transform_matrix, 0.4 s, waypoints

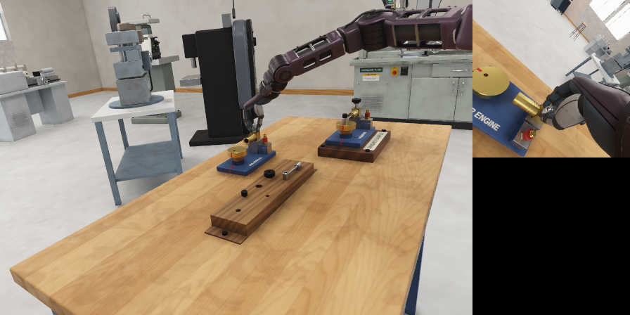R 606 -434 98, 0 0 -100, 89 -45 0, 7, tips 13 30 105, 20 50 105, 5 47 105, -8 35 50, -18 34 45. Camera 504 569 379, 16 -92 -35, -99 -13 -10
matrix: 0.453 0.892 -0.002 0.606 0.892 -0.453 -0.002 -0.434 -0.002 -0.001 -1.000 0.098; gripper: 0.007; thumb: 0.013 0.030 0.105; index: 0.020 0.050 0.105; middle: 0.005 0.047 0.105; ring: -0.008 0.035 0.050; little: -0.018 0.034 0.045

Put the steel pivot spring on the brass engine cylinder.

matrix: 0.453 0.892 -0.002 0.607 0.892 -0.453 -0.001 -0.434 -0.002 -0.001 -1.000 0.099; gripper: 0.011; thumb: 0.013 0.026 0.105; index: 0.020 0.053 0.105; middle: 0.005 0.051 0.105; ring: -0.009 0.036 0.050; little: -0.018 0.034 0.046
